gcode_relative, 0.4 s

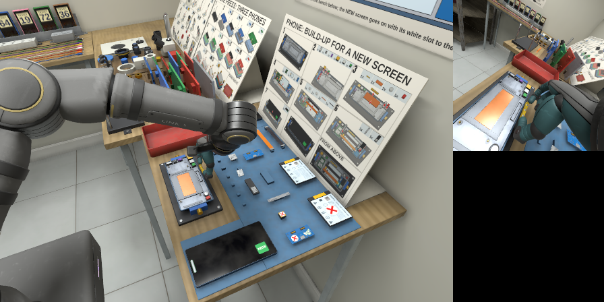R 441 238 39, -26 -4 -97, 5 100 -6, 19, tips 13 16 91, 14 59 92, 5 36 58. Base. Camera 336 -221 508, 26 70 -66, 92 -39 -5

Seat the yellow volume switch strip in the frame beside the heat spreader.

G91 G1 X-1.8 Y-0.3 Z-3.6 A0.0 B0.0 C0.0 S16.4
